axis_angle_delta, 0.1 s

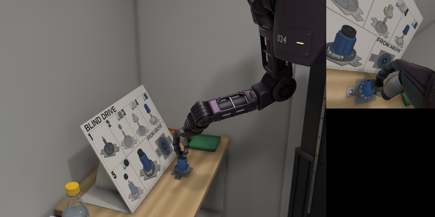R 243 -348 75, 1 0 -100, 16 -99 0, 18, tips 12 23 104, 20 53 106, 5 55 105, -8 36 47, -18 35 42. Base. Camera 728 666 674, -36 -86 -36, -92 39 -2

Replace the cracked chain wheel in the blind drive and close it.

position: -0.1 0.2 0.0; rotation: 0.02 0.04 -1.00 13.1; gripper: 0.3; thumb: 0.3 1.7 -0.5; index: -0.2 -1.1 -0.4; middle: 0.0 -0.9 -0.3; ring: 0.0 0.0 0.0; little: 0.0 0.0 0.0
base: 0.0 0.0 0.0
